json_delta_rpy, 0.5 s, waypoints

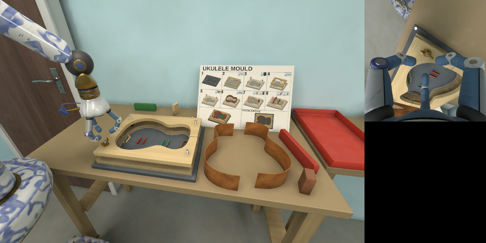R 322 -210 115, 0 -1 -100, 100 3 0, 42, tips 0 -28 132, 27 15 133, -24 14 132. Base. Camera -118 -612 463, 84 20 -51, 21 -98 -4

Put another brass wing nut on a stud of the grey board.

{"arm": {"position": {"x": 0.7, "y": 1.3, "z": -0.1}, "grip": 0.28, "thumb": {"thumb_x": 0.0, "thumb_y": 0.0, "thumb_z": -0.3}, "index": {"index_x": -2.2, "index_y": -1.0, "index_z": -0.2}, "middle": {"middle_x": -0.2, "middle_y": 0.0, "middle_z": -0.1}}}
